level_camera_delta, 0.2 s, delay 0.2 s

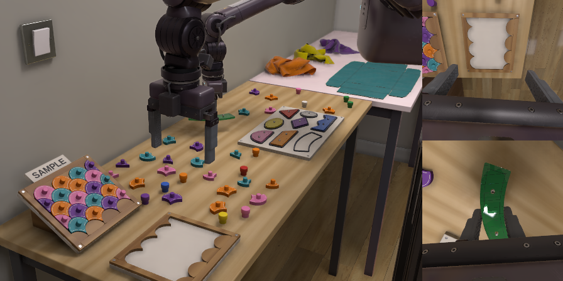R 9 551 1460, 0 100 0, -16 0 99, 35. L -48 373 814, 0 100 0, 84 0 -54, 110. Base. Camera 609, 1 40 92, 100 -1 0

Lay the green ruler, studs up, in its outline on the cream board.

R538500487500534500465 L500500500 B500500500
